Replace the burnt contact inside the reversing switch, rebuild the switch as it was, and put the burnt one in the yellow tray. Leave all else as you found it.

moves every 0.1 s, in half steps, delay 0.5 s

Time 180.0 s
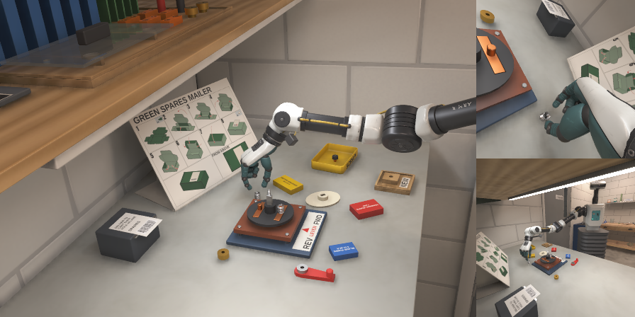C526 R501676566500600500402500482015t515525624i515568625m506543574r490540566l478539560e594624534

hold
hold
hold
Rt500505500i500496500
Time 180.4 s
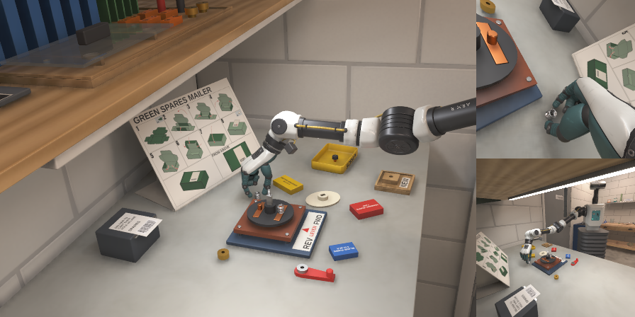C526 R501682566501600500402501482015t515525624i515568625m506543574r490540566l478539560e592624531

hold
Rt500505500i500495500
Rt500504500i500495500
Rt500504500i500495500
Rt500504500i500495500
Rt500502499i500497499
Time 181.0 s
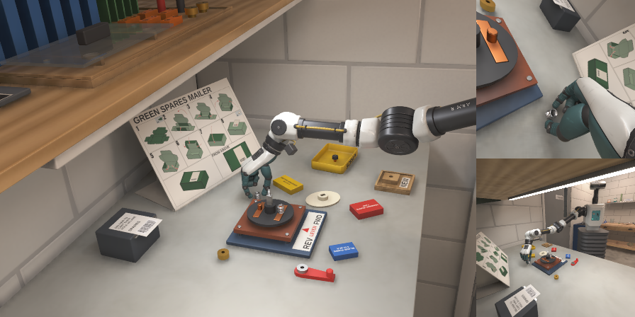C526 R501682566501600500402501482011t515529624i515566625m506543574r490540566l478539560e592624531

Rt501506498i501494498m500500498r500500499l501500498
R506494496t501508497i501492497m500500497r500500497
R506488496m500500497l501501497
R505480496t500509498i501492498m500500497r500500497
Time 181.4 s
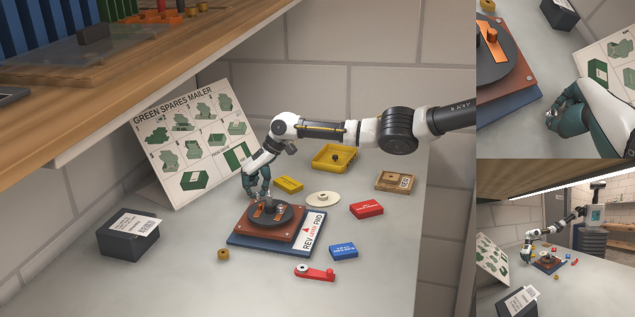C526 R501682566501600500402501482005t515532625i515562626m506543574r490540566l478539560e592624531

R504466488500496500500m500500497r500500497l501500498
R505452473499488502500t501509498m500500497r500500497l500500498
R505440451499474502500
R505432429500464500500t501508498m500500497r500501497l500500498
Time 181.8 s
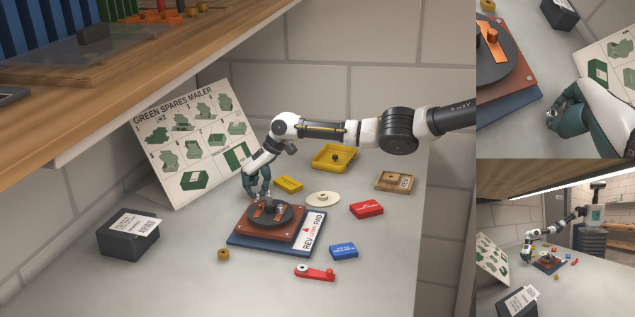C526 R501682566501600500402501482004t515532624i516560625m506544572r490540563l479539557e592624531

R505428412500454500500
R506430402500450500500m500500497r500501498l500501498
R505438403498450499500
R505450412498454499500m500500497r500501498l500501498
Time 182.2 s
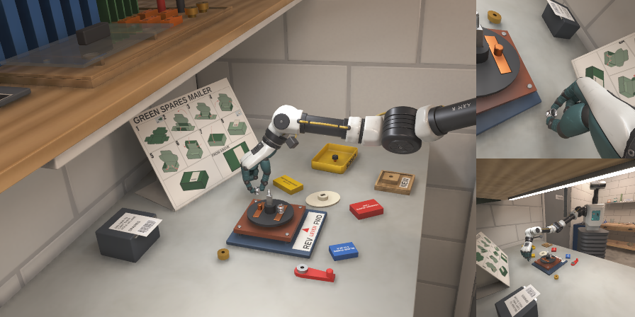C526 R501672559500600500405500470004t515533624i515561626m506544568r490540560l479540554e596625534

R503464425498460499500
R503480437500466500500
R503498454499476502500m500501499r499502499l500501500
R503516472498486499500
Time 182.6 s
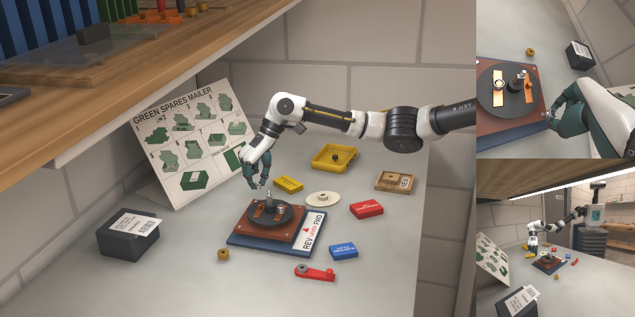C526 R502659540500600501421500439004t515533624i515561626m506544565r490541557l478541552e595625533

R504528488498494499500
R503528495
R503518499
hold
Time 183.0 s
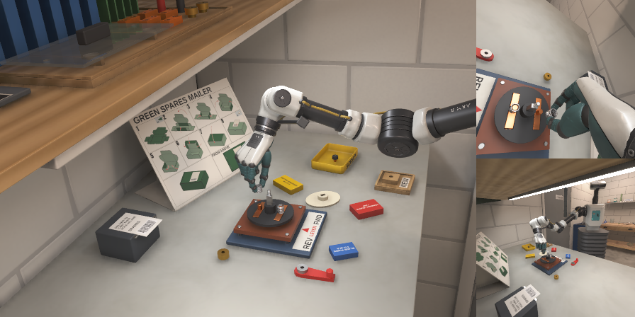C526 R502657529499600500435500424005t515533624i515561626m506545562r490543556l478542551e590625528

R504496497
hold
hold
R504496500
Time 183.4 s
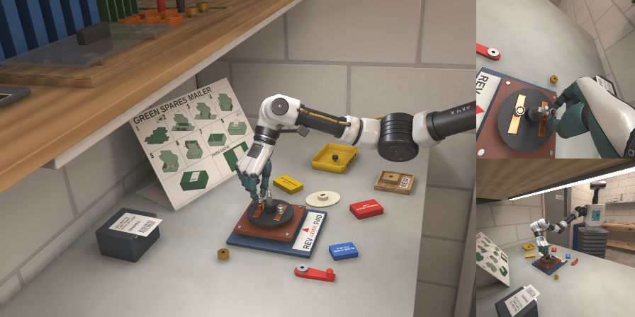C526 R502662528500600500437500423005t515533624i515561626m506545562r490543556l478542551e590626527

R504498502
R502500501
R501502498
R504508497
R504514497
R504518497
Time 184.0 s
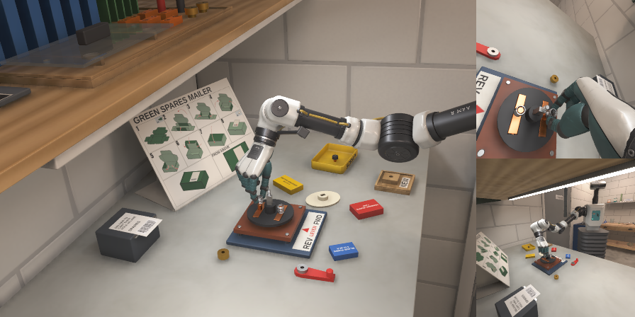C526 R502662528500600500437500423005t515533624i515561626m506545562r490543556l478542551e590626527

R504516497
R504508497
hold
R503496499
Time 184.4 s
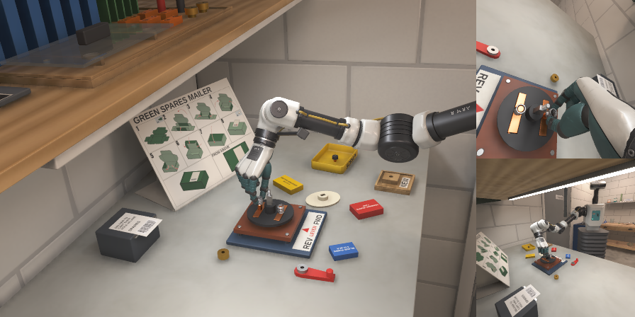C526 R502665529500600500437500423005t515533624i515561626m506545562r490543556l478542551e590627526

hold
hold
R504496497
hold
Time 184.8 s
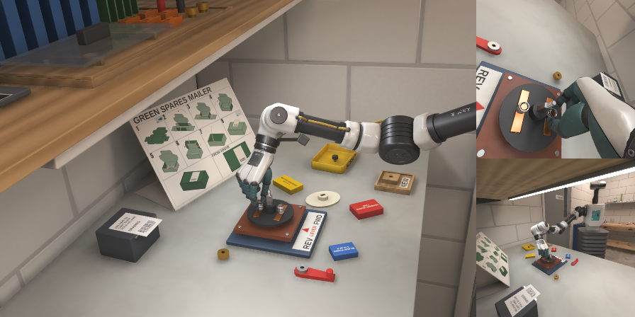C526 R502668529500600500437500423005t515533624i515561626m506545562r490543556l478542551e590628526

Rt501504499i501496499
Rt500501500i500500501
Rt500498500i500502500
Rt500496500i499504499
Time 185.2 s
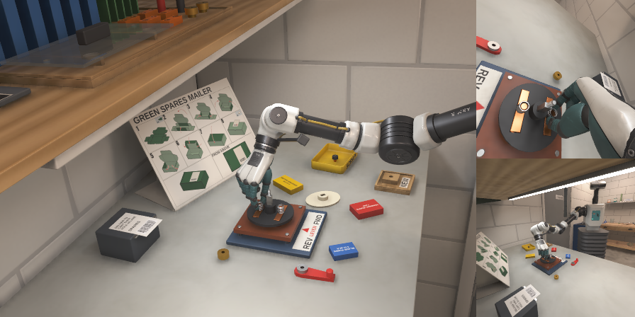C526 R502668529500600500437500423005t515533624i515561626m506545562r490543556l478542551e590628526

Rt500489500i499510499m500500502r500499502l500499501
Rt500486500i500513500m500499507r501496503l501498505
Rt500490500m500499505r500499505l500499503
Rm500500506r500499503l501498503
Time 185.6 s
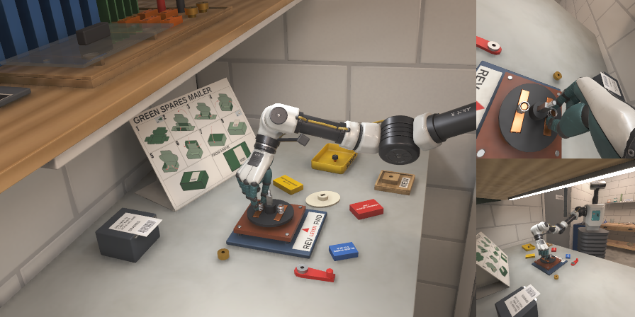C526 R502668529500600500437500423007t515532625i515563626m506545562r490543556l478542551e590628526

Ri500501500m500500506r500501505l501498503
hold
Rr500501503
Rm500500501r500500502l500500501
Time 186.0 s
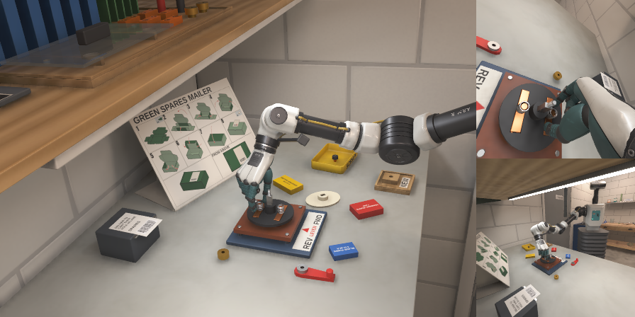C526 R502668529500600500437500423026t515518624i515576626m506544568r490541560l478540555e590628526

R503482499l500500501
R503462499r500499501
R508440502500498500500r500499501l500501501
R517424506500496500500
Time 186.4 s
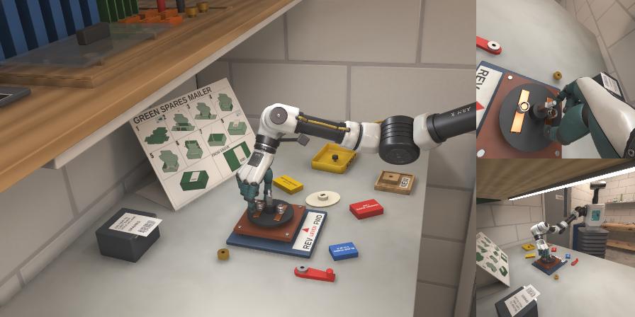C526 R502668529500600500437500423027t515517624i515576626m506544573r490541564l479538558e590628526

R534422517499490497500
R554434530497484496500
R576456544496476495500
R597482557495470493500
R607508564496466491500
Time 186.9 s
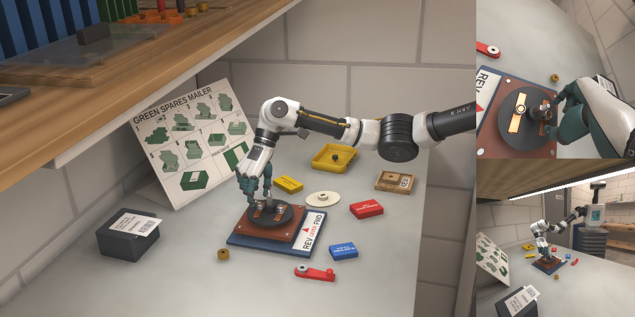C526 R502660529500600500437500422027t515517624i515576626m506544574r490540566l478539559e591625528

R608530565496466491500
R602548559496468491500
R594562553496470491500
R580570546497474492500
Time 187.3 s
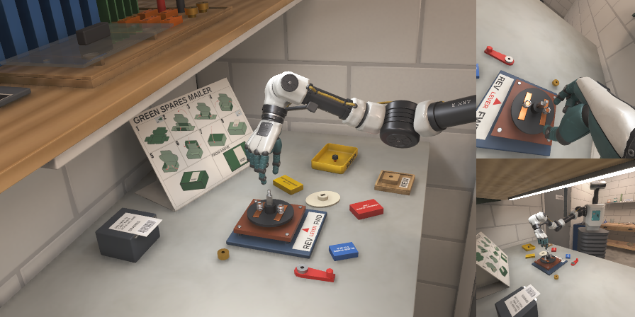C526 R514648536503600498448500415027t515517624i515576626m506544574r490540566l478539559e599619541

R565574536498480495500
R544568523500486496500
R528560512499492497500
R514540503
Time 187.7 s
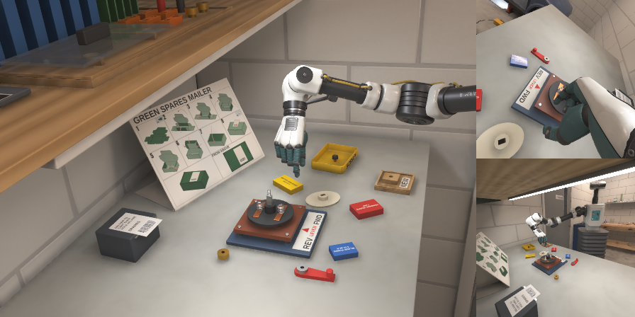C526 R535656550509600497469500405027t515517624i515576626m506544574r490540566l478539559e612613553

R507518499
hold
hold
hold
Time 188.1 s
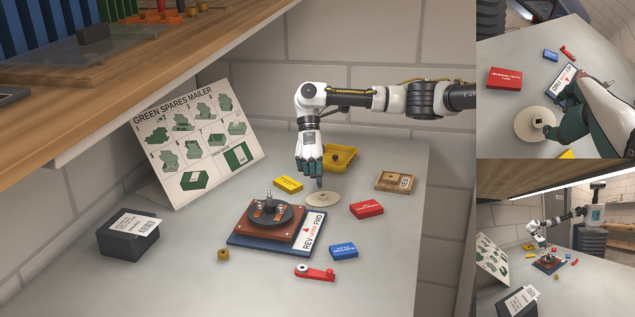C526 R547671557513599497482500402027t515517624i515576626m506544574r490540566l478539559e614616552

hold
hold
R499496497
hold
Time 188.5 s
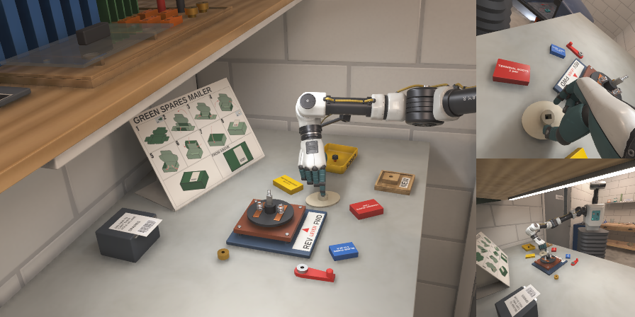C526 R548675557514599497483499401027t515517624i515576626m506544574r490540566l478539559e614617552

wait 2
R504510497
R505524498502502501500
R504528497
R504522497
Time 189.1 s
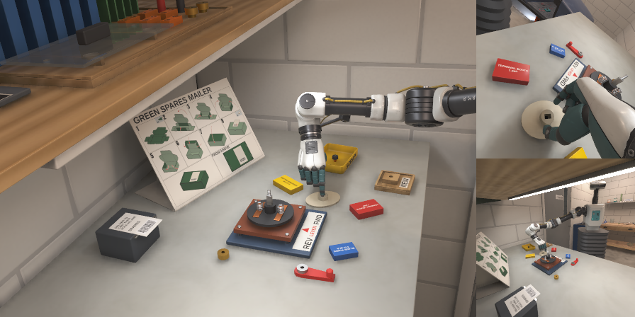C526 R547675557514599497483500401027t515517624i515576626m506544574r490540566l478539559e613618551

R503510495
R504502497
hold
hold
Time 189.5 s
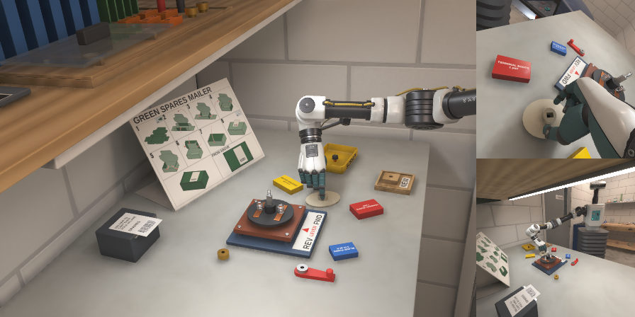C526 R548680558513599498482500402027t515517624i515576626m506544574r490540566l478539559e613620550

Rt500505500i500494500
R502496496
Rt500505500i500494500
Rt500505500i500494500
Rt500505500i500494500
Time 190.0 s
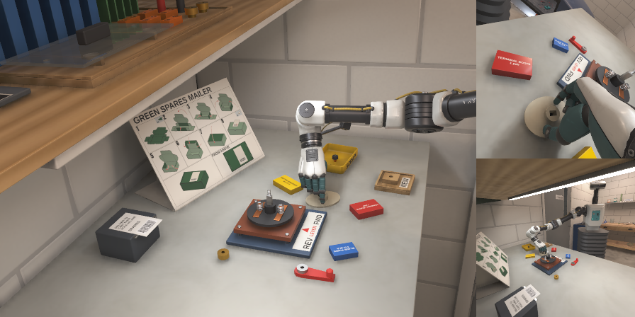C526 R548682558513599498482500402027t515518624i515576626m506544574r490540566l478539559e613621549

Rt500505500i500498500
Rt500501499i500497499
Rt501507498i501491497m500500499r500500499
Rt501513496i502484495m500500497r500500497l501500497
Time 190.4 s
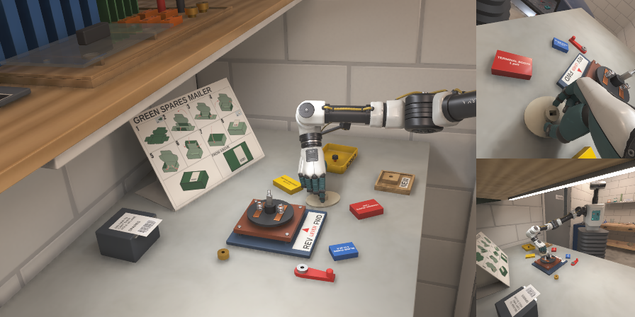C526 R548682558513599498482500402018t515523625i515569626m507544574r490540566l478539559e613621549

Rt501518496i502482495
R504494497m500500497r500500497
R504488497i503484495m500500497r500500497l501501498
R502480496t502517495m500500497r500500497l501501498
R500462496500502500500m500500497r500500497l500500498
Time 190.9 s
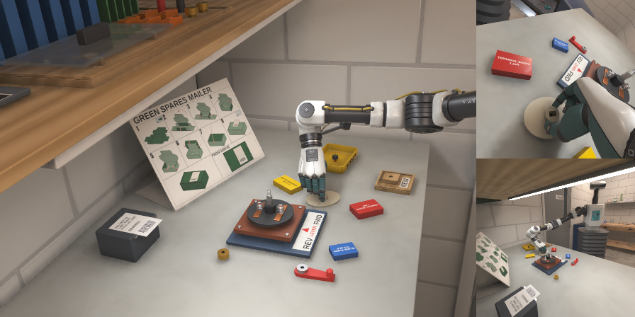C526 R548682558513599498482500402014t515525624i515565625m507544573r490540565l479539558e613621549

R494444490500506500500m500500497r500500497l500500498
R477422479500514500500
R458410463498524499500m500500497r499501498l500501498
R439408448498532499500
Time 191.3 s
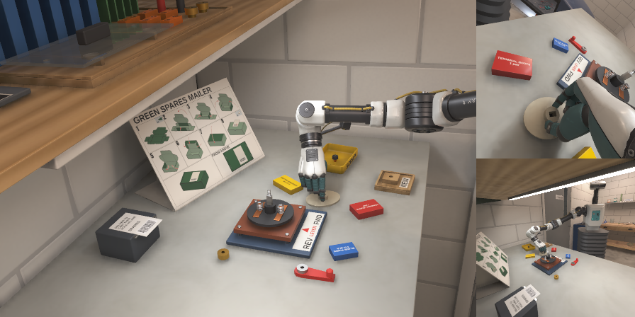C526 R548681557513599498482500402014t515526624i515565625m507544569r490540561l479540555e613620550

R425414436498540499500
R415424429497544501500m500501498r500501499l500501499
R411434427496548500500
R416450432496546500500
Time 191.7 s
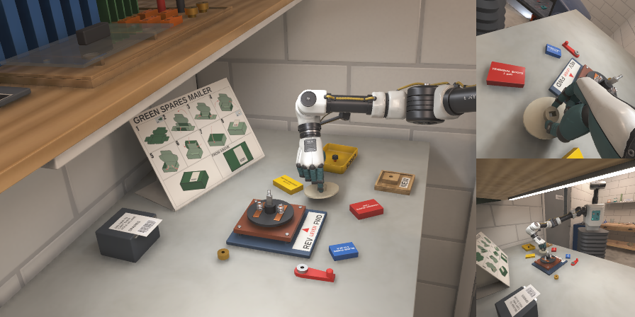C526 R544669555513599497475500403014t515526624i516565625m507544566r491540558l479540553e614614553

R421462435496542503500r500501499
R434480446499536502500
R449494456499528502500
R468508470499518502500
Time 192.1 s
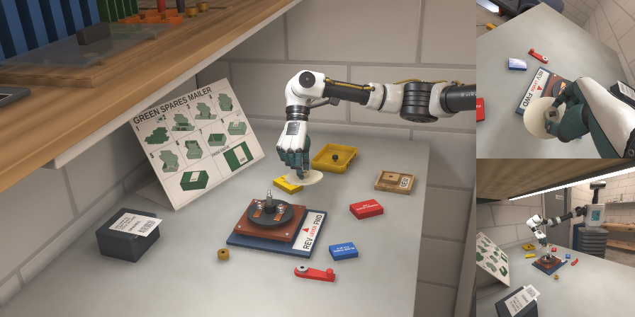C526 R526651540512599490445499416014t515526624i516565625m507545563r490541557l478541551e607616549

R486518484499510502500
R498514495
hold
R503496499
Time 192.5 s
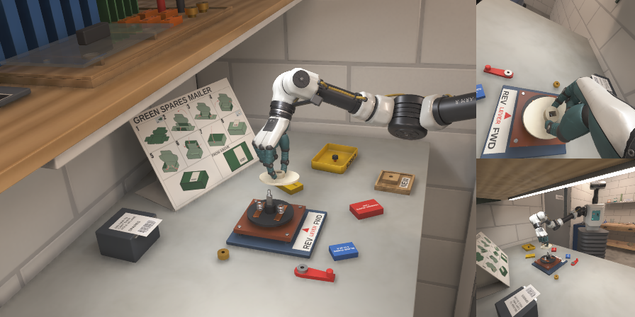C526 R511647528509599486425497433014t515526624i516565625m507545562r490542556l478542551e598622539

hold
R502496496502502501500
R502496496502508501500
R499498497501514503500
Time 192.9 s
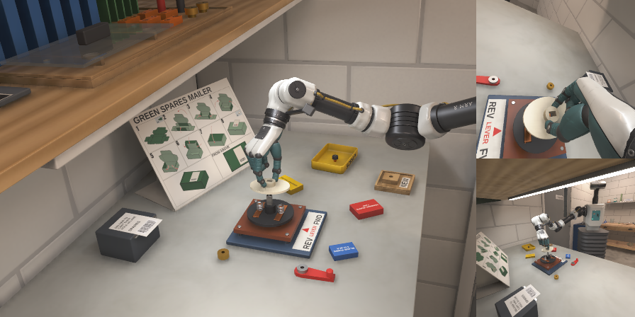C526 R509650526507599485422496437014t515526624i516565625m507545562r490542556l478542551e598624537

R501498498
hold
R504498497t503517495r500501500
R503502499
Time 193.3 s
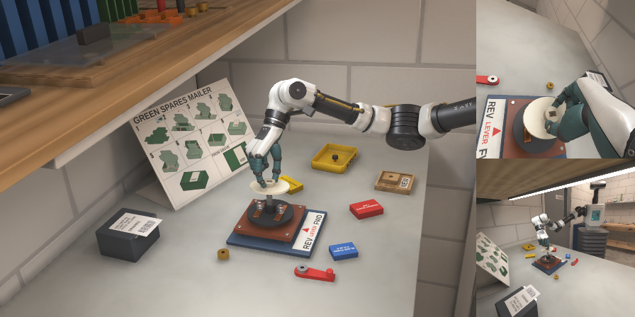C526 R508650526506599485420496440014t515526624i516565625m507545562r490542556l478542551e599625537

R503512499502502501500
R503520499
R504524497500500500500
R504520497
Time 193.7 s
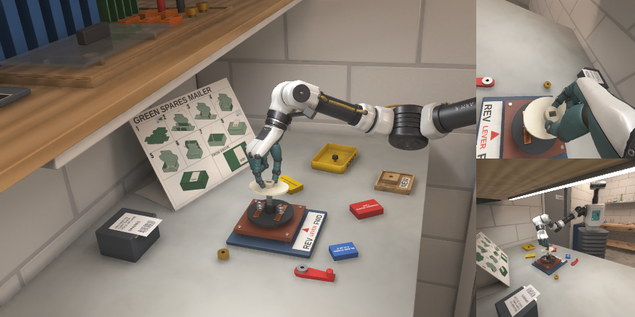C526 R508650526505599485419496442014t515526624i516565625m507545562r490543556l478542551e600625538

R504512497
hold
hold
hold
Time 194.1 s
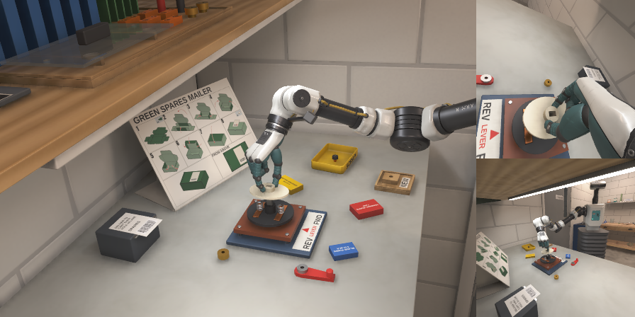C526 R508654526505599486418496443014t516526624i516565625m507545562r490543556l478542551e601627538

R502508496503500499500
R502520496505500498500
R502524496505500498500
R502518496505500498500
R502510496
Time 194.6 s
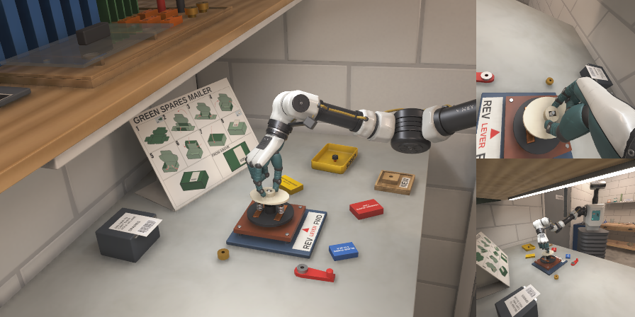C526 R508656526505599486418496443014t516526624i516565625m507545562r490543556l478542551e601627537

hold
hold
hold
Rt501508498i501492498
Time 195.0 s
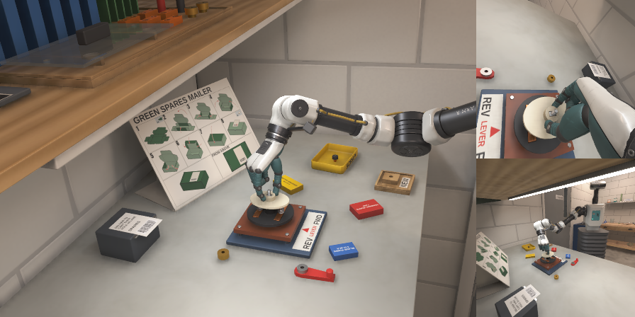C526 R508661526506599488418498442014t516526624i516565625m507545562r490543556l478542551e601630535

Rt500499500i500499500
Rt500498500i500502500
Rt500496500i500504500
Rt500493500i500509500m500499503r500499502l500499501
Rm500499506r500500504l500499504
Rt500497500r500499503l500499503
Rm500500506r500498506l501499505
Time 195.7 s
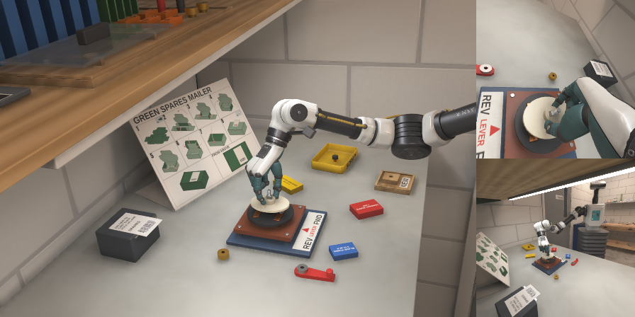C526 R508662526507599489418499442017t515524624i516567626m507545562r490543556l478542551e601630534

Rm499500506r500498505l500500503
Rr500499505l500500503
R503484499m500500503
R503466499
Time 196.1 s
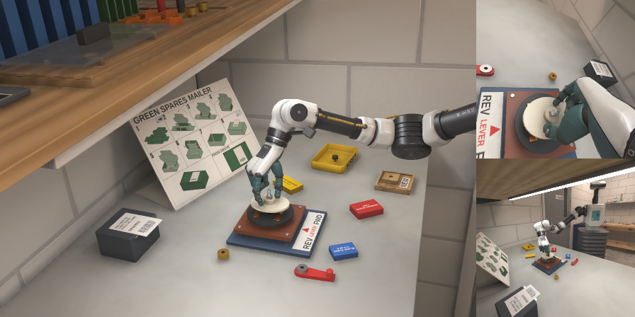C526 R508662526507599489418499442027t515518624i516575626m507544567r490542559l478540554e601630534

R505454489500498500500l501500501
R513460475502492501500
R520476452504484502500l500499501
R532492424504476505500l500499501
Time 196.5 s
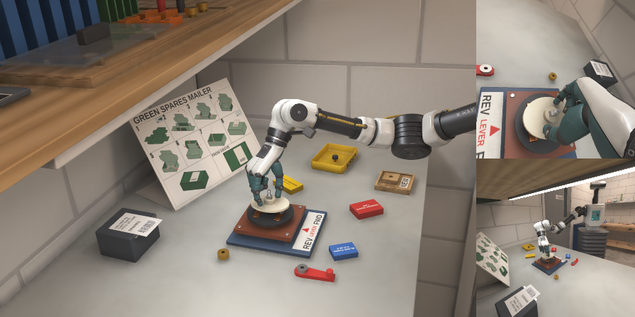C526 R508661526507599489418499442027t515518624i516576626m506544573r490540565l478540558e600630535

R541510399504468505500
R545524386506464505500
R546536380506462505500
R547544382504462505500
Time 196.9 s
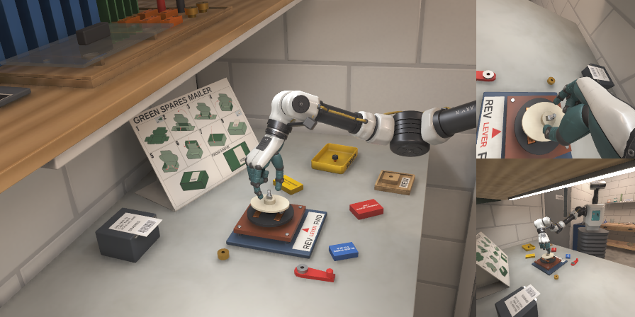C526 R509655523506599490420499440027t515518624i516576626m506544574r490540566l479540559e600629535

R543548394504466505500
R536550408504470506500
R529548430502476505500
R520544452501484503500
